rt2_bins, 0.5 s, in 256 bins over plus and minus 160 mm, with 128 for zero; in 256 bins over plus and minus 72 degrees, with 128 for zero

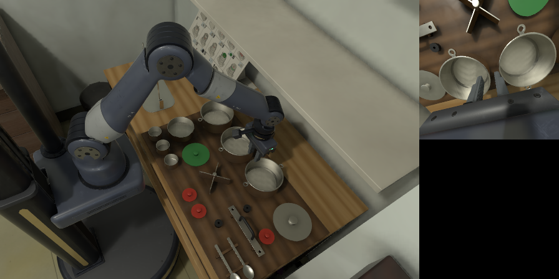R 523 -204 102, 1 0 -100, 2 100 0, 26. Base. Camera 69 -564 907, 35 48 -80, 86 -51 7

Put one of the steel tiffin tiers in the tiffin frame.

0 129 121 128 128 128 128 194 128 128 128
